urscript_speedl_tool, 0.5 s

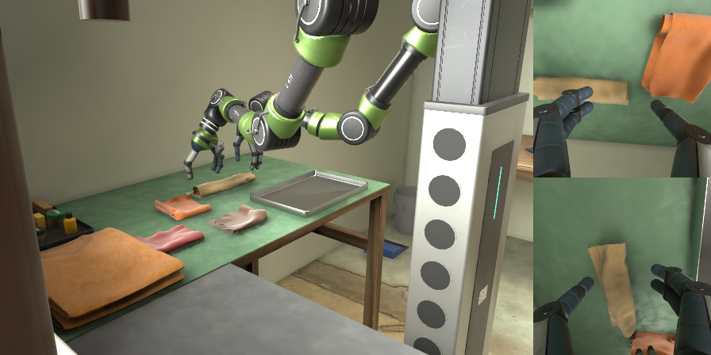R -79 446 1610, -8 99 7, 65 10 -76, 79, tips 0 -49 146, 12 47 147, -12 47 147. L -211 436 1454, -11 97 22, -76 6 -65, 79, tips 0 49 145, 12 -48 147, -12 -48 147. Base. Camera 534, 0 30 95, 100 1 0

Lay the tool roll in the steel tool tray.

speedl(in_tool([0.012, -0.018, 0.009, -0.05, 0.01, -0.02]), a=5) # right
rq_move(94) # right
set_thumb([0.000, 0.000, 0.000]) # right
set_index([0.000, 0.000, 0.000]) # right
set_middle([0.000, 0.000, 0.000]) # right
speedl(in_tool([-0.022, 0.001, 0.015, 0.00, 0.09, 0.67]), a=5) # left
rq_move(94) # left
set_thumb([0.000, 0.000, 0.000]) # left
set_index([0.000, 0.000, 0.000]) # left
set_middle([0.000, 0.000, 0.000]) # left
set_base([0.000, 0.000, 0.000])
